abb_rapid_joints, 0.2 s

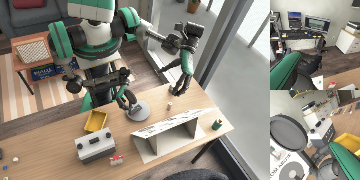R joints 24 2 -68 107 -57 -105 147, 445 38 123, 87 22 -44, 24 -97 0, 7, tips 16 34 124, 24 55 126, 6 56 125, -10 43 56, -22 42 50. L joints 94 29 -30 75 74 -89 49, 609 122 510, -2 -69 -72, -100 3 0, 96, tips 15 12 123, 21 -106 124, 4 -106 125, -13 -107 122, -28 -104 102. Torso joints 228. Base. Camera 989 -225 1109, -53 28 -80, 42 91 4
T_ROB_R: MoveAbsJ [23.7,2.1,-67.6,107.5,-57.2,-104.7,146.6], vmax, fine, tool0;
T_ROB_R: g_MoveTo 6.8;
T_ROB_R: Set_thumb [15.6,33.9,124.4];
T_ROB_R: Set_index [23.7,55.3,125.7];
T_ROB_R: Set_middle [6.0,56.1,125.1];
T_ROB_R: Set_ring [-9.9,42.8,55.5];
T_ROB_R: Set_little [-21.9,41.9,50.4];
T_ROB_L: MoveAbsJ [93.6,29.4,-30.2,75.2,74.1,-89.1,49.0], vmax, fine, tool0;
T_ROB_L: g_MoveTo 96.0;
T_ROB_L: Set_thumb [15.1,12.0,123.1];
T_ROB_L: Set_index [21.1,-105.6,124.2];
T_ROB_L: Set_middle [4.0,-106.2,125.3];
T_ROB_L: Set_ring [-12.6,-106.9,121.5];
T_ROB_L: Set_little [-28.1,-104.4,102.2];
Set_torso [227.8];
Set_base [0.0,0.0,0.0];

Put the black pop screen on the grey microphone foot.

T_ROB_R: MoveAbsJ [20.9,0.9,-66.2,105.3,-59.9,-103.1,147.8], vmax, fine, tool0;
T_ROB_R: g_MoveTo 0.0;
T_ROB_R: Set_thumb [18.6,52.5,117.8];
T_ROB_R: Set_index [22.1,45.5,121.9];
T_ROB_R: Set_middle [5.5,48.1,121.3];
T_ROB_R: Set_ring [-10.0,43.1,55.4];
T_ROB_R: Set_little [-21.2,41.0,51.1];
T_ROB_L: MoveAbsJ [93.5,29.4,-30.2,75.3,74.1,-89.1,49.0], vmax, fine, tool0;
Set_base [0.0,-0.1,0.0];
